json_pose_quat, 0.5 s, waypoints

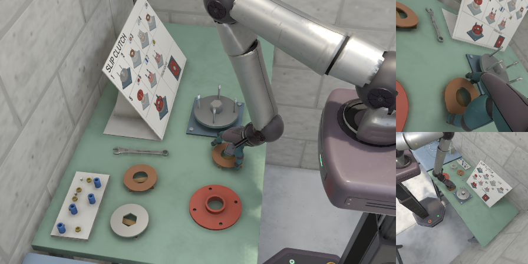R 348 -155 880, -3 3 -100, 73 -68 -4, 91, tips 22 16 126, 23 125 115, 3 119 123, -9 33 67, -20 33 62. Base. Camera 308 679 1875, 11 -68 -73, -99 -16 0
{"arm": {"position": [0.348, -0.155, 0.880], "rotation": [0.018, -0.917, -0.398, 0.008], "gripper": 0.091, "thumb": [0.022, 0.016, 0.126], "index": [0.023, 0.125, 0.115], "middle": [0.003, 0.119, 0.123], "ring": [-0.009, 0.033, 0.067], "little": [-0.020, 0.033, 0.062]}, "base": [0.000, 0.000, 0.000]}

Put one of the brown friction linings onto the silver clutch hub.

{"arm": {"position": [0.349, -0.158, 0.897], "rotation": [0.017, -0.917, -0.398, 0.008], "gripper": 0.077, "thumb": [0.020, 0.023, 0.123], "index": [0.023, 0.126, 0.115], "middle": [0.004, 0.112, 0.125], "ring": [-0.009, 0.032, 0.068], "little": [-0.019, 0.033, 0.062]}}
